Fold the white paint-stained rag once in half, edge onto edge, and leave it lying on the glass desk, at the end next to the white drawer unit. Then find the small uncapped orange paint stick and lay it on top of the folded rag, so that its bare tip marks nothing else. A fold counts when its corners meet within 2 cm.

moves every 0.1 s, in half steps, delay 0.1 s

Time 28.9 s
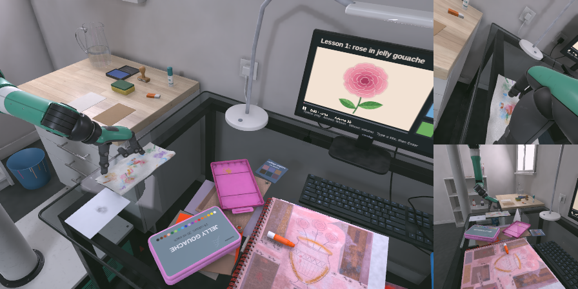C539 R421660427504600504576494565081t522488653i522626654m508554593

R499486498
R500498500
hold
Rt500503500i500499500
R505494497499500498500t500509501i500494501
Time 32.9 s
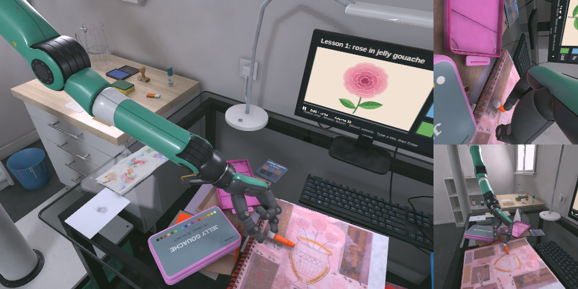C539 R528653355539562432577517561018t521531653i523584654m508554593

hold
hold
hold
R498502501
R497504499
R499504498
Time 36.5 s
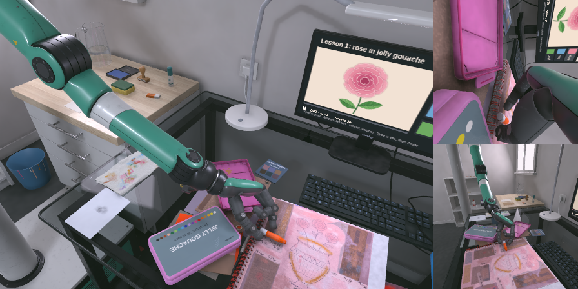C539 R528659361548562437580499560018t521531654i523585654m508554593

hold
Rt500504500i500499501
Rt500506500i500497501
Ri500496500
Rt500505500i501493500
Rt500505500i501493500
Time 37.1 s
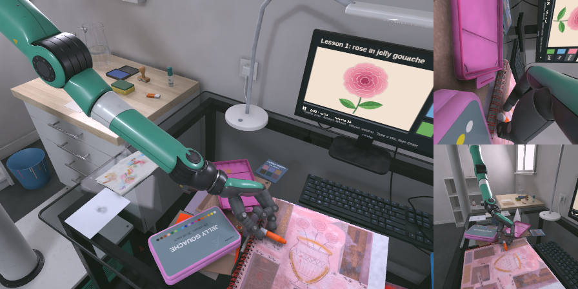C539 R529659361548562437580499560011t521537654i523582655m508554593

Rt500505500
Rt500505500i501494500
Rt500505500i501494500
Rt500501499i500498499
Rt501505498i501495498m500500499
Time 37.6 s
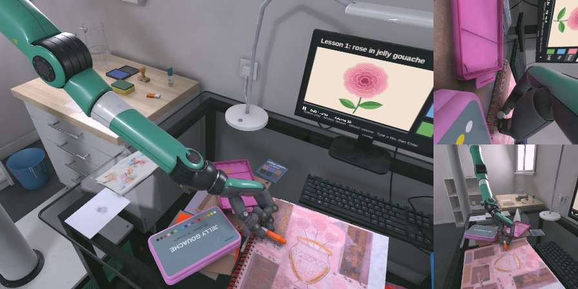C539 R529659361548562437580499560002t521542654i524574656m508554593

Rt501509497i501491497m500499496
Rt501512496i502488496
Rt501511497m500500496
Rm500500496
Rm500500496
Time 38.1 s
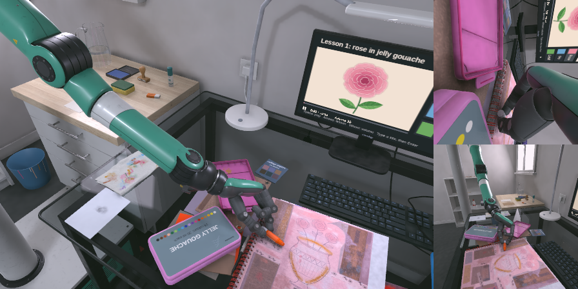C539 R529659361548562437580499560000t522544653i524573655m508554589

Rm500500496
Rm500500496
R500498500
R500494500m500500496
R500490500
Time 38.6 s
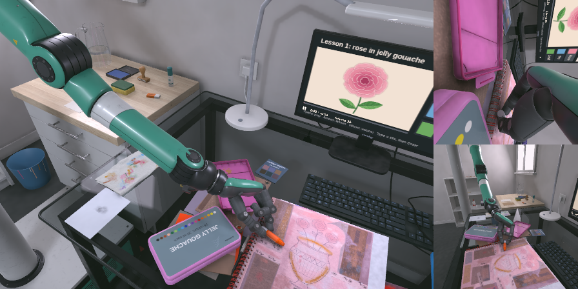C539 R529659361548562438580499560000t522544653i524572655m509554583

R498492501
Rm500501498
hold
hold
R495488503499498498500
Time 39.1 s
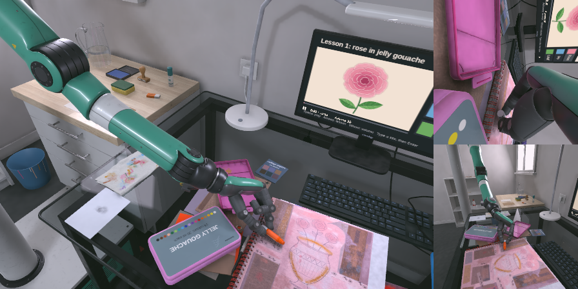C539 R528658362548562438580499560000t522544653i524572655m509555579

R489478509
R476470518502496499500
R464462525502494499500
R446460534502492499500
R431460545502492499500
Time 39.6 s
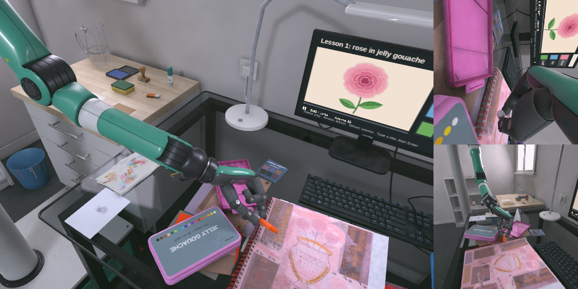C539 R522650366551562440577498563000t522544653i524572655m509555579

R421466554502492499500
R415472557502490499500
R414478558501488497500
R415482557501490497500
R414488558502490499500
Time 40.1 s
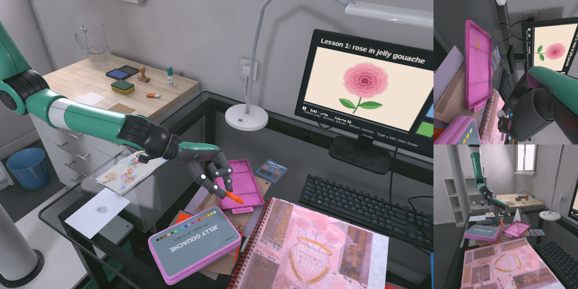C539 R499642381556562446571496570000t522544653i524572655m509555579

R414492558503490498500
R411498558503490498500
R413500556502490499500
R414504558502488499500
R414506558503488498500
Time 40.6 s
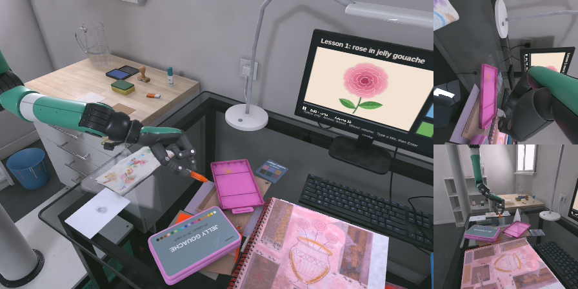C539 R475640397562563452565494576000t522544653i524572655m509555579

R413510556503490498500
R413514556502490499500
R414518558502490499500
R415524557502490499500
R416530554502490499500
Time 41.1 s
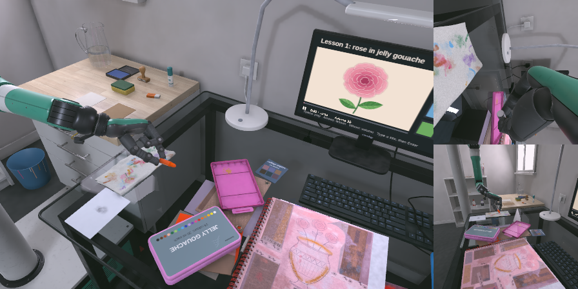C539 R451644413567563460557492582000t522544653i524572655m509555579

R418534553503490498500
R422538548503490498500
R432544542502490499500
R446544534502492499500
R459540525503494501500
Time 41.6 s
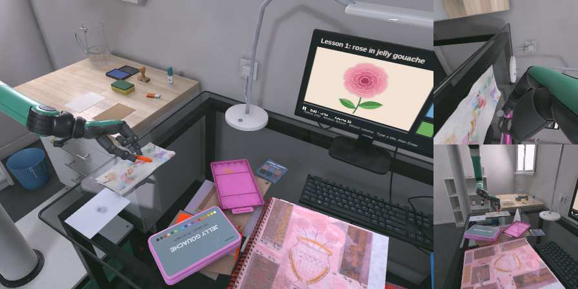C539 R430654426571562467549490587000t522544653i524572655m509555579

R474532516501496502500
R485522509500496500500
R493516504
R498516501
R500514500
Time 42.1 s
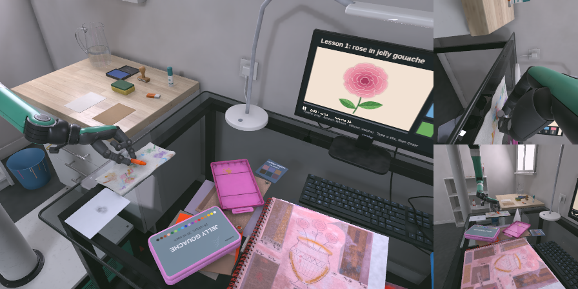C539 R424661430572562470546489588000t522544653i524572655m509555579

R500508500
R500504500
hold
hold
Rt501507498i501493498m500501500
Rt500502499i500498499m500501500
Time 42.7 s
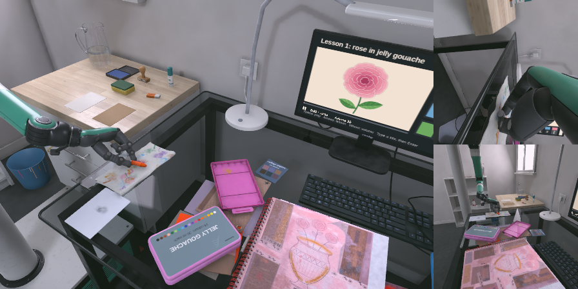C539 R424663430572563470546489588000t522544653i524572655m509555579

Rt500499500i500501500m500499500
Rt500499500i500501500m500499500
Rt500498500i500502500
Rt500497500i500502500
Rt500493500i499506500m500500502
Rt500488500i498511500m500500505
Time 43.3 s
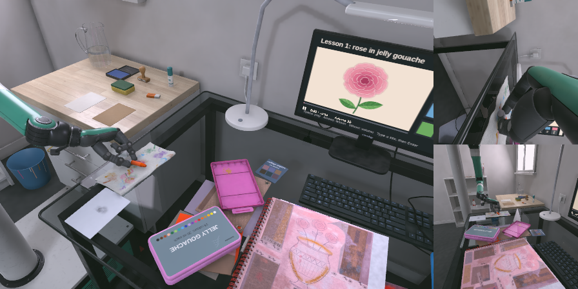C539 R424663430572563470546489588003t521541653i524575655m509555579

Rt500486500i498514500
Rm500500509
hold
Rm500500507
Rm500500503
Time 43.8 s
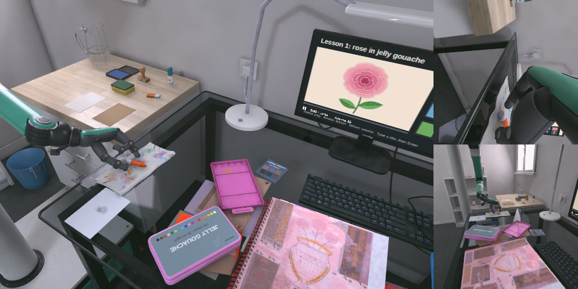C539 R424663430572563470546489588025t521527653i522590655m509554589

Rm500500502
Rm500500502
hold
R500498500
R500494500
R497484502
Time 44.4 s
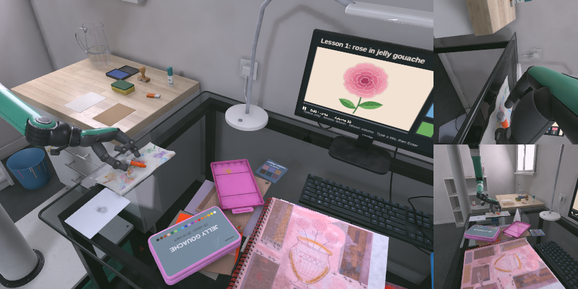C539 R425663430572563470546489588026t521526653i522591655m509554593

R491468505
R488448507502500503500
R484428512505500516500
R481416514508500528500
R480412517509500534500
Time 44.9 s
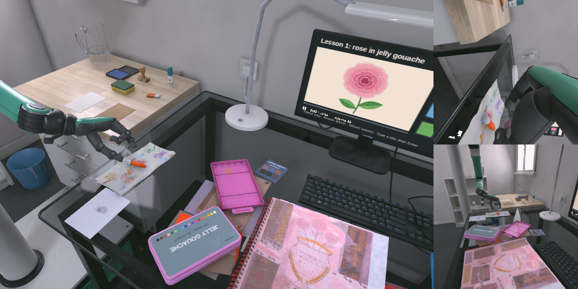C539 R422651432569567471547490588026t521526653i522591655m509554593

R484416519510502536500
R487426517509502534500
R491440515507500531500
R493458511507500526500
R497472507506500517500
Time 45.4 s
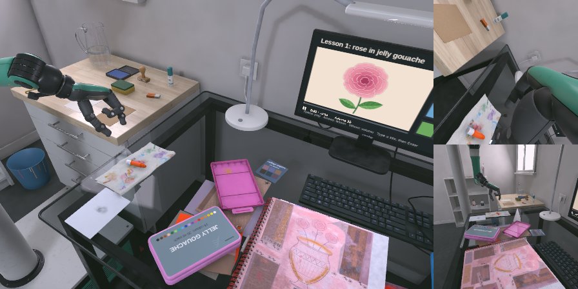C539 R416631437544587477549498587026t521526653i522591655m509554593

R499486503504500510500
hold
R501500502
hold
hold
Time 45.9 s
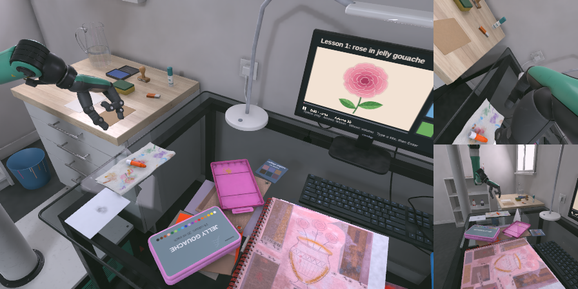C539 R415628438536591479550500587026t521526653i522591655m509554593

hold
hold
hold
hold
hold
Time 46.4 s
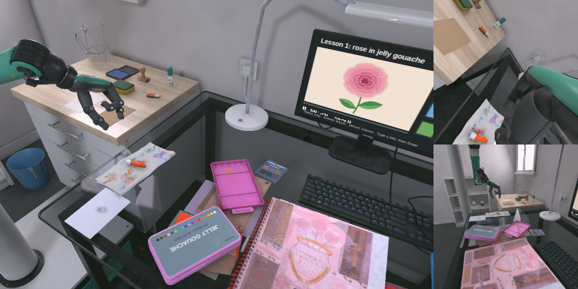C539 R415628438537591479549500587026t521526653i522591655m509554593

hold
hold
hold
hold
hold
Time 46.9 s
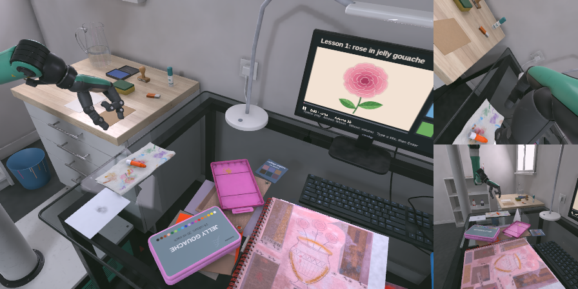C539 R415628438537591479549500587026t521526653i522591655m509554593

done
